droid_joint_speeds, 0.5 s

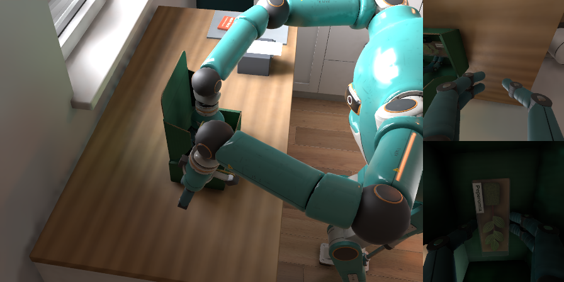R joints 126 15 -94 59 106 -77 72, 535 121 23, 0 1 -100, 100 -7 0, 53, tips 0 -36 145, 12 35 147, -12 35 147. L joints 97 103 -62 105 106 -69 -68, 536 378 152, 32 -20 -93, 11 98 -17, 29, tips 0 24 145, 12 -22 146, -12 -23 146. Torso joints 366. Base. Camera 363 1001 951, 13 -70 -71, -99 -17 -1

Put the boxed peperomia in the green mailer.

[0.08, 0.04, 0.06, 0.04, 0.03, -0.09, 0.01, 0.55, 0.000, -0.022, 0.004, 0.000, 0.020, 0.002, 0.000, 0.020, 0.002, 0.00, 0.00, 0.00, 0.00, 0.00, 0.00, 0.00, 0.76, 0.000, 0.000, 0.000, 0.000, 0.000, 0.000, 0.000, 0.000, 0.000, 0.000, 0.000, 0.000, 0.000]
